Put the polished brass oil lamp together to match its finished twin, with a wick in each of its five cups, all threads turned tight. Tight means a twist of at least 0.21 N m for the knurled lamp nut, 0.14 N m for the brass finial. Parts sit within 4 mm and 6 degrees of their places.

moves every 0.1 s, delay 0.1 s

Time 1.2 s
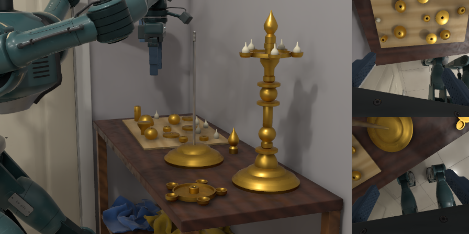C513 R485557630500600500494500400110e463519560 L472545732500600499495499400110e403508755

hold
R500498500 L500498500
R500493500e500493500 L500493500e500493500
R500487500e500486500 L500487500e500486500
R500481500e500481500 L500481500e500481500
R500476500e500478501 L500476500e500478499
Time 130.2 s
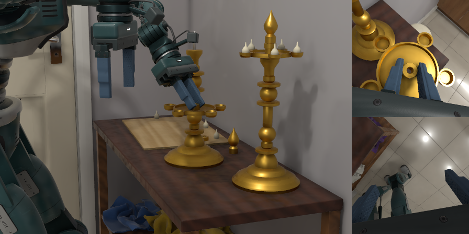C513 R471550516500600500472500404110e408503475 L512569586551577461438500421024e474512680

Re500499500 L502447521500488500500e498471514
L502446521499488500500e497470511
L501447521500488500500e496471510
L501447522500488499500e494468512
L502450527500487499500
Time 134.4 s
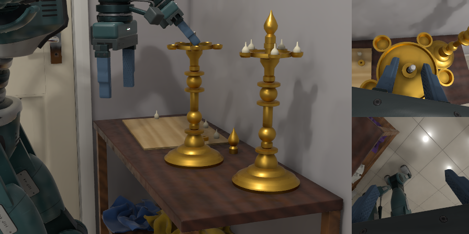C513 R470551516500600500472500404110e408503475 L513540642564576500500500400038e458494715

hold
hold
hold
L493493500e498492501
L486484501
L478473504
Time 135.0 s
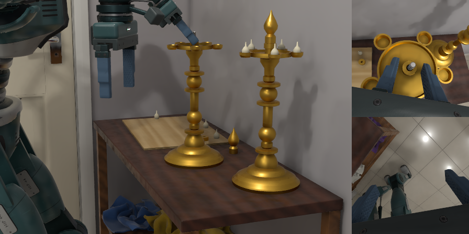C513 R471551516500600500472500404110e408503475 L511538642564577500500500400038e458493715

L473469510500499502505
L475478527499496505500
L481492545498493508500
L487503554497491509500
L490510554497491510500e460509532
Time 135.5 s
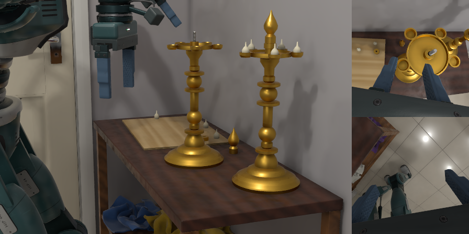C513 R470551516500600500472500404110e408503475 L500528656558581502507498400043e448489725

L496522548497491512500e467511524
L503533542497490512500
L509543532497489512500
L513548522497490511500
L516551515497491510500
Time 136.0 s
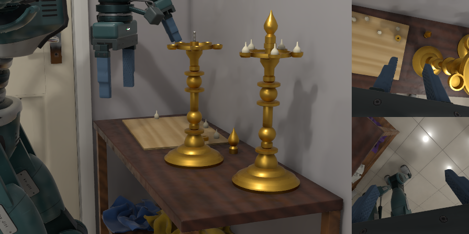C513 R470550516500600500472500404110e408503475 L500544678539592505526495404043e433496736

L517551511497492509500
L517551510497492509500e516513491
L517551510497492509500
L517551510497492509500
L517551509497492509500
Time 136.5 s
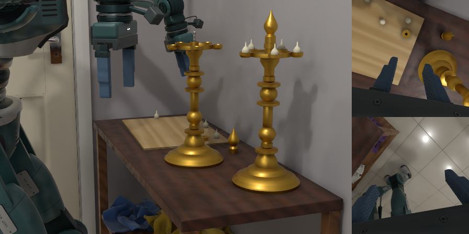C513 R470551516500600500472500404110e408503475 L509571684522598505541495409043e440504732

L518551509497492509500
L518551509497492509500
L516546509498492508500e520519478
L514540507498493507500
L510528505498496505500
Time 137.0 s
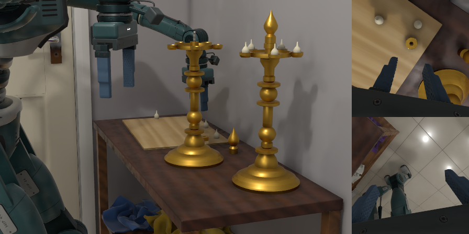C513 R470550516500600500472500404110e408503475 L517597690505600502555499416043e451516722

L506517503499498503500
L504509502500498501500
L503506501
hold
L501501500500500500500
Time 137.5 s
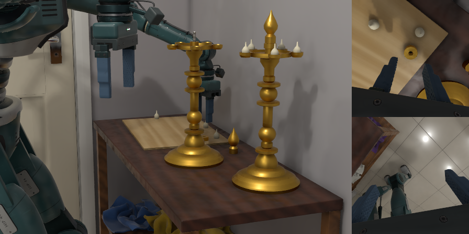C513 R470551516500600500472500404110e408503475 L520605691500600500558500419043e455521716

L500500500
hold
L500501500
L500507500
L500515500
L501523500
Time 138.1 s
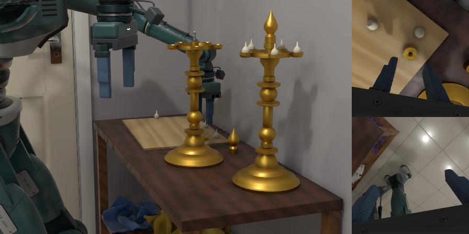C513 R470551516500600500472500404110e408503475 L520607691500600500558500419043e455522716

L501527500
L500524500
L500518500
L500512500
L500507500
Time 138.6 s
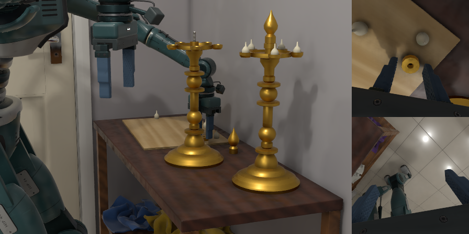C513 R470551516500600500472500404110e408503475 L520619691500600500558500419043e456528711

hold
hold
L500500500500500500460
L500500500500500500460
L500500500500500500460
L500500500500500500467
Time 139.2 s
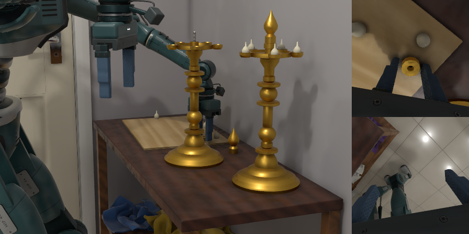C513 R470551516500600500472500404110e408503475 L520620691500600500558500419033e456529710

hold
hold
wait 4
L500488500
L500475499e499483511
L500460497499501500500e498475515
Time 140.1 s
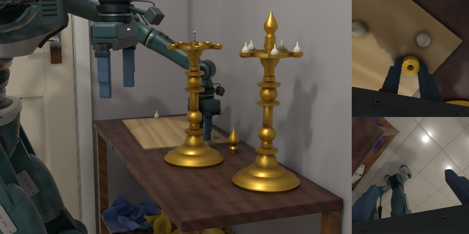C513 R471551516500600500472500404110e408503475 L520619691500600500558500419027e456529711

L499450496499503501500
L499444494500504500500
L498444493500505500500
L498443493500505501500
L499443493500505501500e499474506
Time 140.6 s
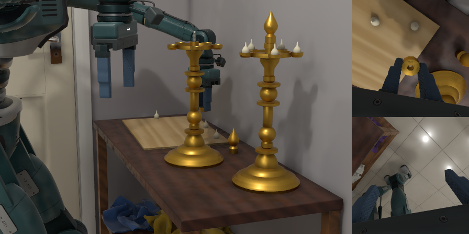C513 R470551516500600500472500404110e408503475 L520593688501600500554499416027e454515719

L499444492500505500500e500474504
L498443492500505500500e498475504
L498443493500505501500e500475500
L499443493500505501500
L499444492500505500500
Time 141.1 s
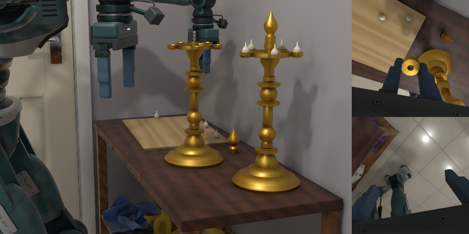C513 R470551516500600500472500404110e408503475 L519562684500600499546499411027e453502722

L498444491500505500500
L497445487500505500500
L496449481500506500500
L494458469500506500500e509478484
L492470458500506501500
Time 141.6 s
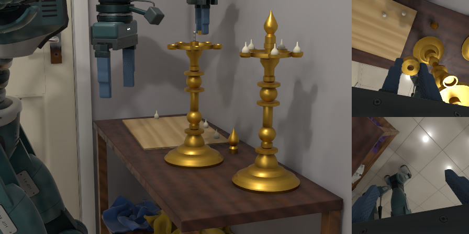C513 R470550516500600500472500404110e408503475 L518533678500600499537499407027e455491718

L490485449501506500500
L489499446500506500500
L489506449500505500500
L491509455499504500500e513499478
L494507467499503500500
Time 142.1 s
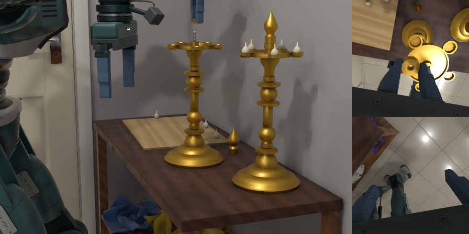C513 R470551516500600500472500404110e408503475 L513526652500600500527500404027e462486707

L496504480
L498502491500501500500
hold
hold
hold
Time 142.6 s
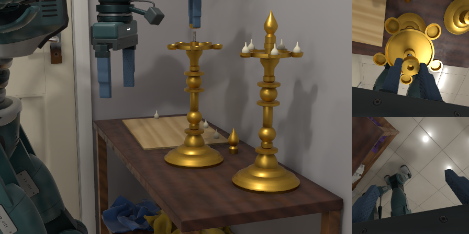C513 R470551516500600500472500404110e408503475 L511528642500600500524500403027e465486701

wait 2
L499502501
L499504501
L499505501
L500505501
L500505500
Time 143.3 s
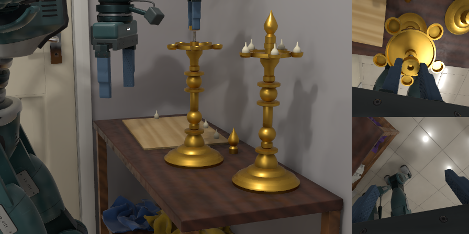C513 R470551516500600500472500404110e408503475 L511530643500600500524500403027e465486702

L500505500
L500505500
L500500500
hold
L500497501
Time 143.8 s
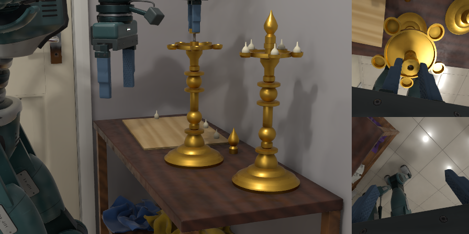C513 R471551516500600500472500404110e408503475 L511531642500600500524500403027e465487702

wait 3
L500499501
L500496501
L500493501
L500494500
hold
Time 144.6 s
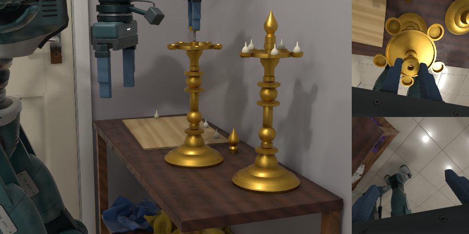C513 R470550516500600500472500404110e408503475 L511530643500600500524500403027e465487702

hold
hold
hold
L499502499
L498504499
L498505499
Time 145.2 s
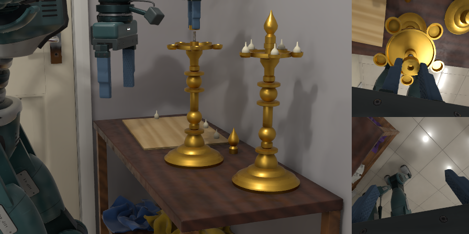C513 R470551516500600500472500404110e408503475 L510530642500600500524500403027e465486702

L499505500
L500506500
L500507500
L499499500
hold
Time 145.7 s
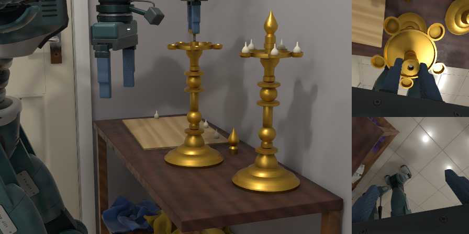C513 R471551516500600500472500404110e408503475 L510533642500600500524500403027e465488702

hold
hold
hold
hold
L500497500
L500495500
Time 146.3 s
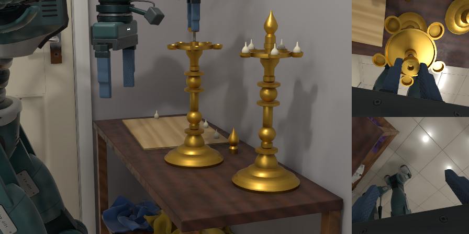C513 R470551516500600500472500404110e408503475 L510531642500600500524500403027e465487702

L500495500
hold
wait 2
L501501500
L503502501
L503503501
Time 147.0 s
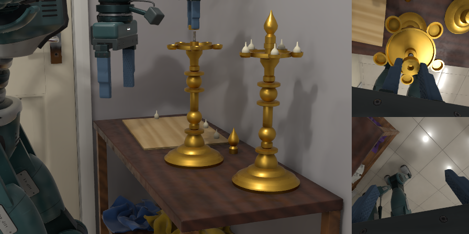C513 R470551516500600500472500404110e408503475 L510529642500600500524500403027e465487702

L502505501
L500506500
L500506500
L500500500
hold
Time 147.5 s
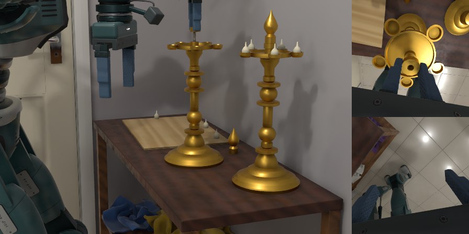C513 R470550516500600500472500404110e408503475 L511531643500600500524500403027e465487702

hold
hold
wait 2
L500497500
L500495500
L500495500
